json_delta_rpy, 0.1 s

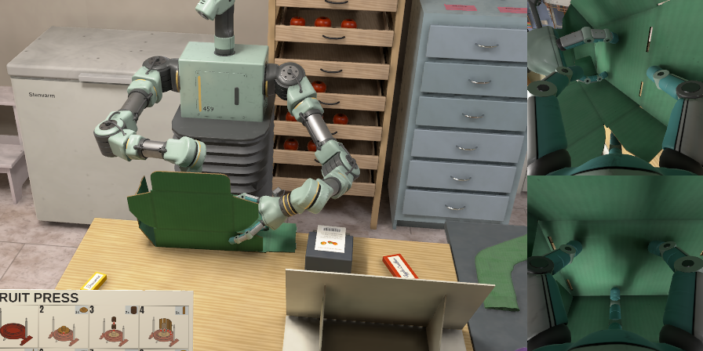R 525 -18 817, 1 1 -100, 47 88 1, 103, tips 0 -60 147, 52 30 147, -51 30 147. L 561 115 857, -8 -85 -52, -52 48 -71, 103, tips 0 58 146, 50 -29 147, -55 -31 146. Base. Camera 2087 317 1938, -85 -7 -51, -10 100 2

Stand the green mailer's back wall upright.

{"right": {"grip": 0.77, "index": {"index_x": 0.1, "index_y": 0.9, "index_z": -1.0}}, "left": {"position": {"x": -1.4, "y": -0.2, "z": -4.4}, "rotation": {"roll": -0.4, "pitch": -0.9, "yaw": -0.3}, "grip": 0.71, "middle": {"middle_x": 1.0, "middle_y": -0.1, "middle_z": 0.1}}}
